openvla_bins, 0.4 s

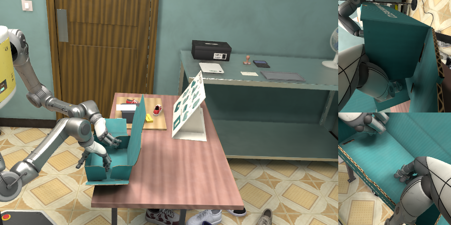R -345 237 1436, -35 84 42, 86 11 49, 104, tips 9 -11 133, 25 112 135, 6 112 136, -11 114 132. L -262 159 1599, 74 58 34, -5 -45 89, 0, tips 18 -45 132, 25 -58 136, 7 -57 133, -12 -55 131. Base. Camera 922, 8 -89 -45

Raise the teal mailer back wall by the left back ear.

129 128 128 128 128 128 254 128 128 128 128 128 128 128 128 128 128 128 128 120 124 133 128 107 141 0 129 128 128 128 128 128 128 128 128 128 128 128 128 128 128
